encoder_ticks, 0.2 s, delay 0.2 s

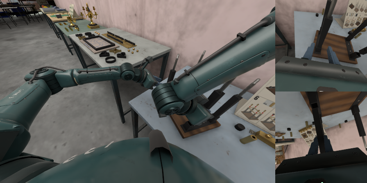R joints 129 6 -125 131 99 -102 -8, 338 -187 198, 37 -76 -54, 90 44 0, 19. L joints 75 35 -85 103 71 -29 8, 518 -44 149, 38 -78 -50, -90 -44 1, 42. Torso joints 275. Base. Head 10 46. Camera 109 14 484, 68 12 -72, 17 -98 0
3519,2117,629,3534,3170,889,1956,19,2901,2442,1077,3218,2853,1718,2137,42,275,0,0,2048,2162,2571

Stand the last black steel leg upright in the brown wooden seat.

3512,2111,626,3534,3168,890,1963,0,2901,2442,1077,3218,2853,1719,2136,42,275,0,0,2048,2162,2571
